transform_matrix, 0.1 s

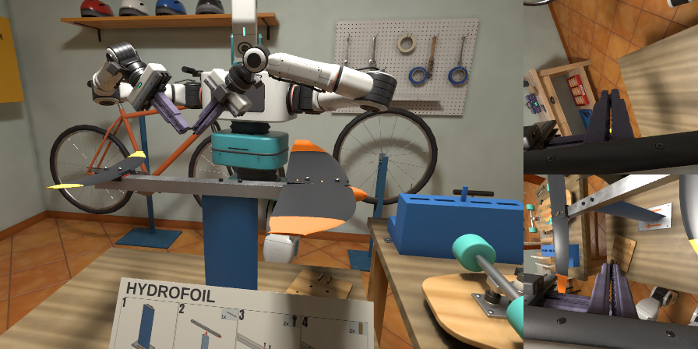R 440 -6 477, 0 71 -70, 0 -70 -71, 4. L 366 -7 465, 0 -70 -71, 0 71 -70, 4. Base. Camera 1127 520 588, -88 -38 -27, -40 92 1
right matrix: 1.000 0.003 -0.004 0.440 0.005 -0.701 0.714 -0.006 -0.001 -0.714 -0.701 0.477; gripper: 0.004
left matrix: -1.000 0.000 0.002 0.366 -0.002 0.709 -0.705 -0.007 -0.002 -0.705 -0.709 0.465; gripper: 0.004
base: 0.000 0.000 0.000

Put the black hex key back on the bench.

right matrix: 1.000 0.000 -0.004 0.440 0.003 -0.700 0.714 -0.006 -0.003 -0.714 -0.700 0.477; gripper: 0.000
left matrix: -1.000 0.001 0.005 0.366 -0.003 0.709 -0.705 -0.008 -0.004 -0.705 -0.709 0.465; gripper: 0.024
